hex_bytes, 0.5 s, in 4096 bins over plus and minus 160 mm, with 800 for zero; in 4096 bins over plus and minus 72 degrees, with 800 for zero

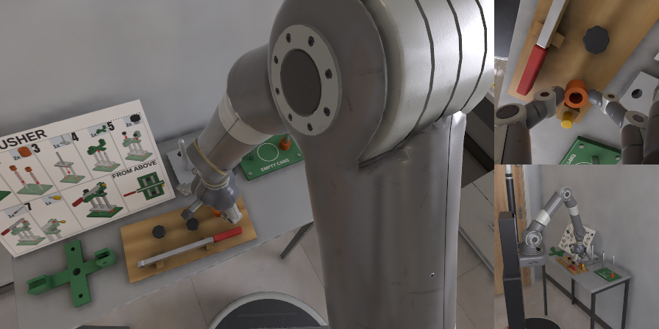R -30 747 284, 0 100 0, -73 0 68, 29, tips 0 -28 176, 30 115 166, 0 24 178, -30 120 161. Base. Camera 804, 6 87 49, 100 -7 0

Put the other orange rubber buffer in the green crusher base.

80180472F7FB7FE7FFE8B8007F38098007ED80F8008008008007F180E800800800
